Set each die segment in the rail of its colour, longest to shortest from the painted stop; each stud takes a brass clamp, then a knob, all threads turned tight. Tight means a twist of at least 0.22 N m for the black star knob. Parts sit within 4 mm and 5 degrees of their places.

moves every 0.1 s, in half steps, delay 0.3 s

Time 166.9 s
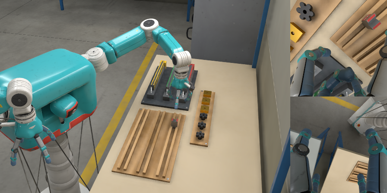C535 R409683442499600500565500576126t500427623i572500623m500572623r428500623e341650429 L536728571501600500475500403072t500602602i530500623m500517579r470500624e506667637

L482518438e518502446
L487522461
L494522483
L498514494
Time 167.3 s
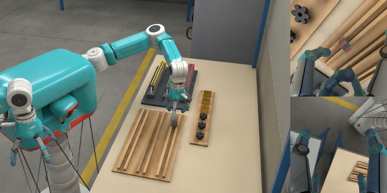C535 R409683442499600500565500576126t500427623i572500623m500572623r428500623e341650429 L531731554500600500475500403072t500602602i530500623m500517579r470500624e512668623

hold
L498498501
hold
hold
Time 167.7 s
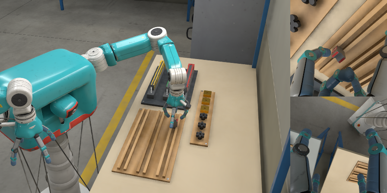C535 R409682442499600500565500576126t500427623i572500623m500572623r428500623e341650429 L531735551501600500475500403072t500602602i530500623m500517579r470500624e513669620

L498496501501500502500
L498502501
L499514503
L499520503
L498520501500502500500
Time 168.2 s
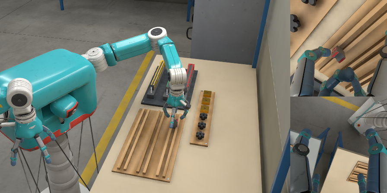C535 R409683442499600500565500576126t500427623i572500623m500572623r428500623e341650429 L531735551500600500475500403072t500602602i530500623m500517579r470500624e513670620

L498516501
L498510501500500500500
L498504501
hold
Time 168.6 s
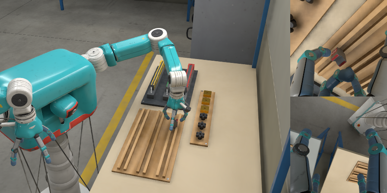C535 R409683442499600500565500576126t500427623i572500623m500572623r428500623e341650429 L531739551500600501474500403072t500602602i530500623m500517579r470500624e513671620

hold
hold
Li493500502r507500502
hold
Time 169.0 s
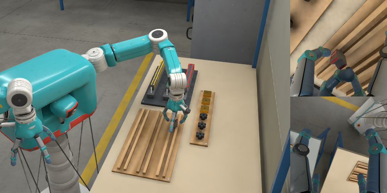C535 R409683442499600500565500576126t500427623i572500623m500572623r428500623e341650429 L531741551500600501475500403072t500602602i530500623m500517579r470500624e513672620

Li493500501r507500501
Li492500500r509500500
Li491500499r510500499
Li491500499r510500499
Li490500499r511500498
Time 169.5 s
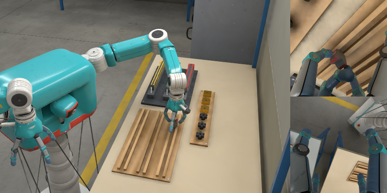C535 R409683442499600500565500576126t500427623i572500623m500572623r428500623e341650429 L531741551500600501475500403072t500602602i523500625m500517579r477500625e513672620

Lr512500496
Li488500497r512500496
hold
hold
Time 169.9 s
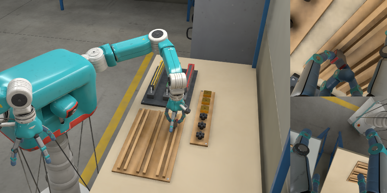C535 R409682442499600500565500576126t500427623i572500623m500572623r428500623e341650429 L531740551500600500475500403072t500602602i519500627m500517579r482500626e513672620

L500486500
L500472500
L500452500
L499436506
L503428524
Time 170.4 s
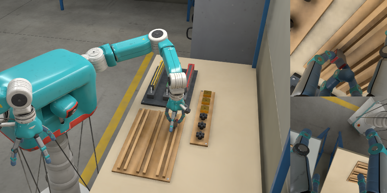C535 R409683442499600500565500576126t500427623i572500623m500572623r428500623e341650429 L531739551499600501475500403072t500602602i519500627m500517579r482500627e513671620

L511430547
L519452571
L524476589
L526492600
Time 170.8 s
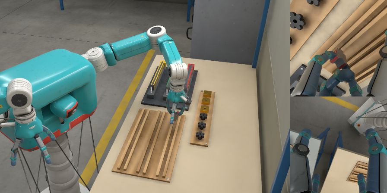C535 R409683442499600500565500576126t500427623i572500623m500572623r428500623e341650429 L532726555500600500475500403072t500602602i519500627m500517579r482500627e510666625

L526496600
L525496598
L526496597
L528496599
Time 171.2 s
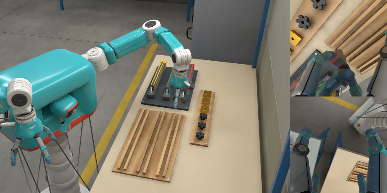C535 R409682442499600500565500576126t500427623i572500623m500572623r428500623e341650429 L537721574499600500475500403072t500602602i519500627m500517579r482500627e503666640

L528496599
L525500595
L522508586
L513526558
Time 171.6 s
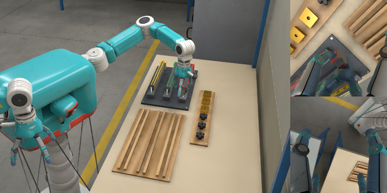C535 R409682442499600500565500576126t500427623i572500623m500572623r428500623e341650429 L543721596499600500475500403072t500602602i519500627m500517579r482500627e495666652

L507540529
L502538511
L499526503
L498512501
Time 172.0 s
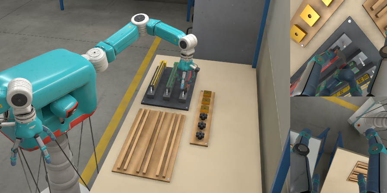C535 R409682442499600500565500576126t500427623i572500623m500572623r428500623e341650429 L548726611499600500475500403072t500602602i519500627m500517579r482500627e491666656

hold
hold
hold
L500498500499500498500
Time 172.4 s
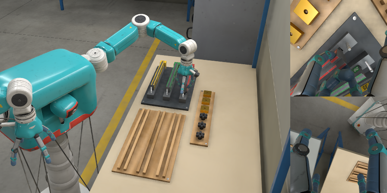C535 R409682442499600500565500576126t500427623i572500623m500572623r428500623e341650429 L548731612499600501475500403072t500602602i519500627m500517579r482500627e492666656

L498502501500500496500
L497506502498500494500
L497506502
L498506501
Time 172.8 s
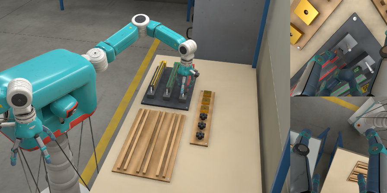C535 R409682442499600500565500576126t500427623i572500623m500572623r428500623e341650429 L548732612501600500475501403072t500602602i519500627m500517579r482500627e491666657

L498508501
L498506501
L500506500
L500504500
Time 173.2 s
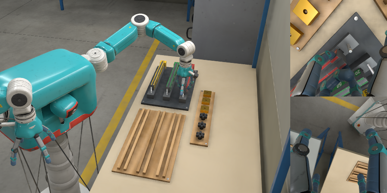C535 R409682442499600500565500576126t500427623i572500623m500572623r428500623e341650429 L548734612502600500475500403072t500602602i519500627m500517579r482500627e491666657

L500502504
L499500506
hold
hold
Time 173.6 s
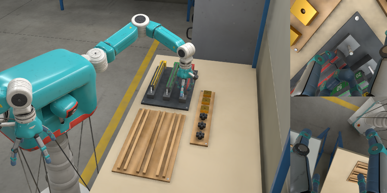C535 R409682442499600500565500576126t500427623i572500623m500572623r428500623e341650429 L548736613502600500474500403072t500602602i519500627m500517579r482500627e491667657

hold
L500500504
L502502506
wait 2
Li504500500r497500500
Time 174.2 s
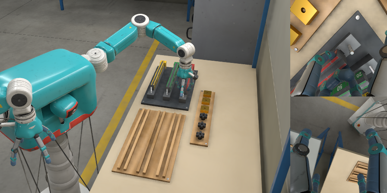C535 R409683442499600500565500576126t500427623i572500623m500572623r428500623e341650429 L548736613502600499474500403072t500602602i519500627m500517579r482500627e491667657

Li507500499r493500499
Li507500499r493500499
Li508500499r493500499
L498498501i507500499r493500499
Li507500498r493500498
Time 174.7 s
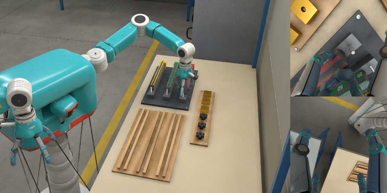C535 R409683442499600500565500576126t500427623i572500623m500572623r428500623e341650429 L548737614502600500475500403072t500602602i523500627m500517579r479500626e491667657

Li507500498r493500498
Li508500498r491500499
Li508500499r490500500
Li506500499r492500500
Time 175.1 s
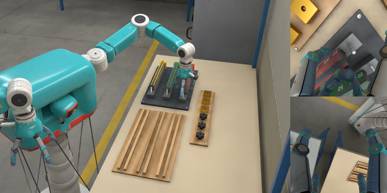C535 R409682442499600500565500576126t500427623i572500623m500572623r428500623e341650429 L548737614502600500475500403072t500602602i530500625m500517579r471500624e491667657

hold
hold
L500480500
L501464497
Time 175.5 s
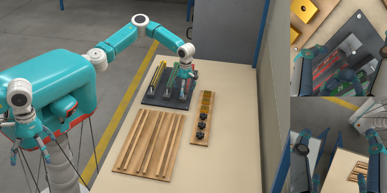C535 R409682442499600500565500576126t500427623i572500623m500572623r428500623e341650429 L548737614502600500475500403072t500602602i538500623m500517579r462500624e491667657

L513462482498500501500
L527466464
L544478446497500502500e545502452
L552490433497500502500
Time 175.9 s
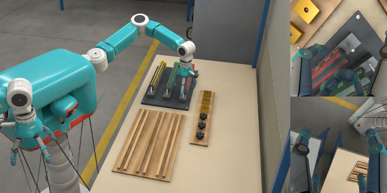C535 R409682442499600500565500576126t500427623i572500623m500572623r428500623e341650429 L548732613502600499475500403072t500602602i539500623m500517579r460500624e491666656

L556494428497500502500
L555500429
L554508432498500501500
L550520437496500500500
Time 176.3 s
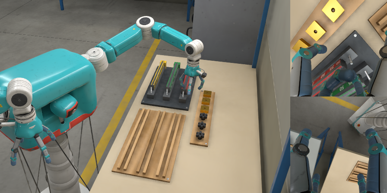C535 R409682442499600500565500576126t500427623i572500623m500572623r428500623e341650429 L559728600500600497474497403072t500602602i539500623m500517579r460500624e503668643

L533536455496500500500
L518546476
L507542493498500501500
L500530500497500502500
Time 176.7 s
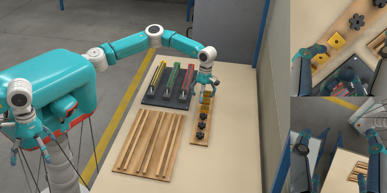C535 R409683442499600500565500576126t500427623i572500623m500572623r428500623e340650429 L570732585499600495475495403072t500602602i539500623m500517579r460500624e511673628

L498514501
hold
hold
L499510503501500497500
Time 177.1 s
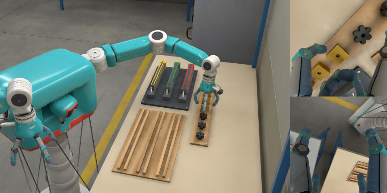C535 R409683442499600500565500576126t500427623i572500623m500572623r428500623e341650429 L572741584497600493475493403072t500602602i539500623m500517579r460500624e513677626

L499524503
L499526503
L498520501
L498512501
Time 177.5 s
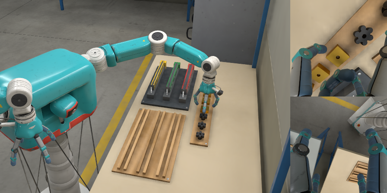C535 R409682442499600500565500576126t500427623i572500623m500572623r428500623e341650429 L572743584498600494475493404072t500602602i539500623m500517579r460500624e513678626

L498506501
L498502501
hold
hold
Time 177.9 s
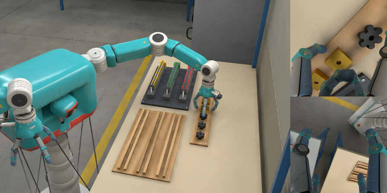C535 R409683442499600500565500576126t500427623i572500623m500572623r428500623e341650429 L572747584498600493475493404072t500602602i539500623m500517579r460500624e513679626

Li491500500r508500499
Li493500502r507500502
Li493500502r507500502
Li493500502r507500502
Li493500502r507500502
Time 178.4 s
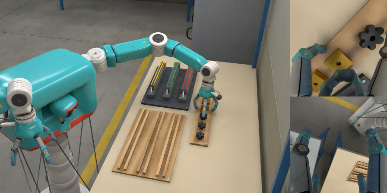C535 R409683442499600500565500576126t500427623i572500623m500572623r428500623e341650429 L571748584498600493475493404072t500602602i536500623m500517579r463500623e513679626

Li493500501r508500501
Li491500500r509500500
Li489500499r511500499
Li489500498r511500498
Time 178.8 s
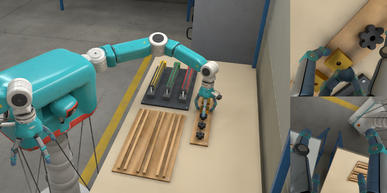C535 R409683442499600500565500576126t500427623i572500623m500572623r428500623e341650429 L571748584498600493475493404072t500602602i529500626m500517579r471500626e513679626

Li488500498r512500498
Li487500497r512500497
hold
L498498501
L498490501
L498476501
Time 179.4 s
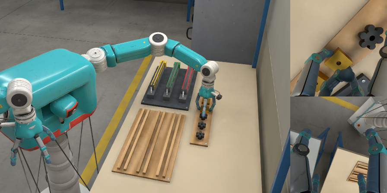C535 R409683442499600500565500576126t500427623i572500623m500572623r428500623e341650429 L571747584498600493475493404072t500602602i525500628m500517579r475500628e513679626

L500456500e496478500
L498440501
L487426506
L474422512
L449440523
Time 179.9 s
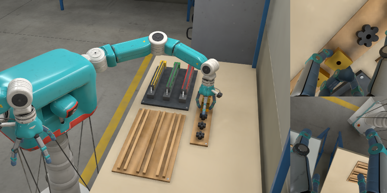C535 R409683442499600500565500576126t500427623i572500623m500572623r428500623e341650429 L572741584498600493475493404072t500602602i525500628m500517579r475500628e512675627

L424464534
L413482542
L411492543
L411498543
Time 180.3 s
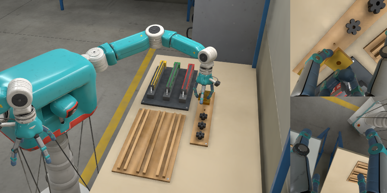C535 R409683442499600500565500576126t500427623i572500623m500572623r428500623e341650429 L563728587499600494475493403072t500602602i525500628m500517579r475500628e506669638

L410498541
L410496541
L411496543
L411496543e430498554
